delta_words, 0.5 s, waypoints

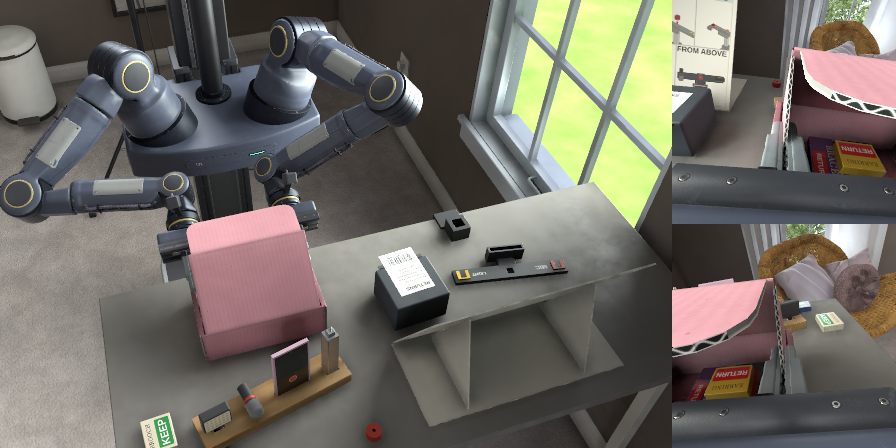R -266 1064 860, 28 23 -93, -96 3 -28, 2. L -57 1065 929, 31 24 -92, -94 -2 -33, 2. Base. Camera 1179, 1 72 69, 100 -1 0

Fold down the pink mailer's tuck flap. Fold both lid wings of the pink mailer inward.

R down 2 tipaway 1 open 22 L near 1 tipaway 0 close 2 B500500500
